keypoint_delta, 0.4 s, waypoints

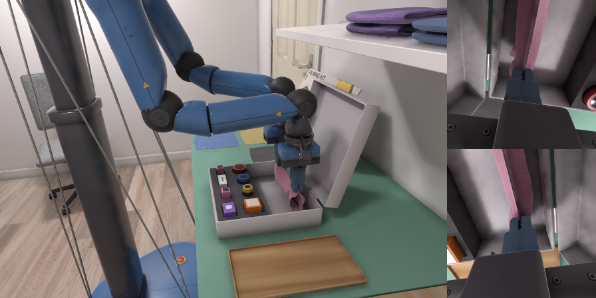R 168 430 653, 0 100 0, 99 0 12, 2. L 151 430 798, 0 100 0, -99 1 -12, 2. Base. Camera 517, -3 43 90, 100 6 0

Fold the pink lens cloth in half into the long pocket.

R480519499503499499494499498 L480520500502500499493501498 B500500500
